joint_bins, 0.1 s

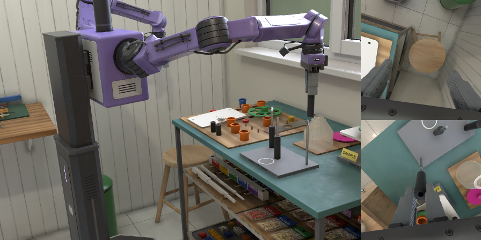R joints 133 64 40 67 -37 -106 58, 521 -559 277, 0 -1 -100, 50 87 0, 19. L joints 162 50 11 111 -33 -81 48, 454 354 266, 0 0 -100, 0 100 0, 94. Torso joints 723. Base. Camera -528 -1541 634, 47 83 -30, 86 -51 -7

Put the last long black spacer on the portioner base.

130 131 127 134 123 131 130 0 128 128 128 128 128 128 128 255 128 128 128 128
